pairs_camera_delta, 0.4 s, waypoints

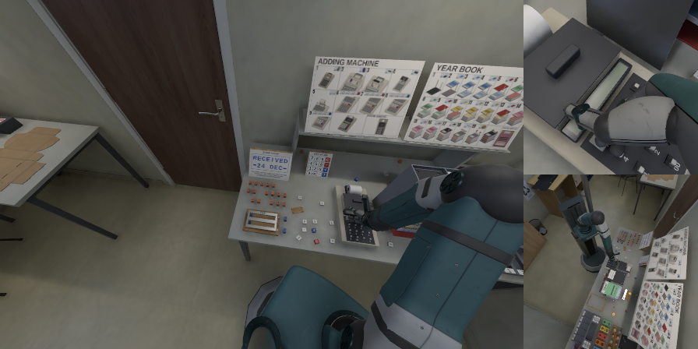R 420 210 828, -43 19 88, 89 27 38, 0, tips 64 44 114, 20 42 118, 6 38 106. Base. Camera 851, 0 -59 -81

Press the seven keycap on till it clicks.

position x=-20 y=-18 z=-24 rotation rx=-1.3 ry=-3.3 rz=-8.8 thumb thumb_x=+0 thumb_y=+0 thumb_z=+0 index index_x=+1 index_y=+24 index_z=+9 middle middle_x=+0 middle_y=+0 middle_z=+0 | base forward=+0 left=+0 turn_left=+0.1
